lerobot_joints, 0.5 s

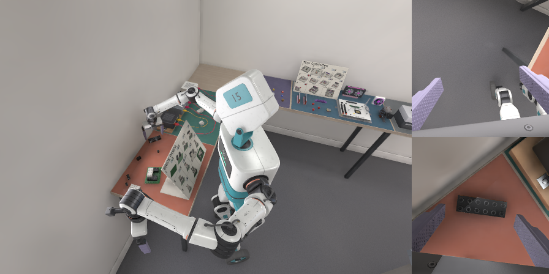R joints 98 63 -122 70 -88 66 83, 499 -552 867, 5 -16 -99, -97 -26 0, 115. L joints 123 35 -111 72 -64 98 -147, 532 255 1148, 0 0 -100, 0 -100 0, 128. Torso joints 395. Base. Camera 400 601 2029, -17 -67 -73, -98 21 4
{"right_j1.pos": 97.7, "right_j2.pos": 62.9, "right_j3.pos": -121.6, "right_j4.pos": 70.1, "right_j5.pos": -88.0, "right_j6.pos": 66.4, "right_j7.pos": 82.6, "right_grip.pos": 90, "left_j1.pos": 123.4, "left_j2.pos": 35.1, "left_j3.pos": -111.3, "left_j4.pos": 71.9, "left_j5.pos": -64.2, "left_j6.pos": 97.6, "left_j7.pos": -146.5, "left_grip.pos": 100, "t1.pos": 394.9, "forward.pos": 0.0, "left.pos": 0.0, "turn_left.pos": 0.0}

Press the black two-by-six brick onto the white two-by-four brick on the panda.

{"right_j1.pos": 96.7, "right_j2.pos": 62.7, "right_j3.pos": -121.6, "right_j4.pos": 68.3, "right_j5.pos": -87.8, "right_j6.pos": 65.8, "right_j7.pos": 81.0, "right_grip.pos": 90, "left_j1.pos": 123.4, "left_j2.pos": 35.0, "left_j3.pos": -111.3, "left_j4.pos": 71.9, "left_j5.pos": -64.2, "left_j6.pos": 97.6, "left_j7.pos": -146.5, "left_grip.pos": 100, "t1.pos": 394.9, "forward.pos": 0.1, "left.pos": 0.1, "turn_left.pos": 0.0}
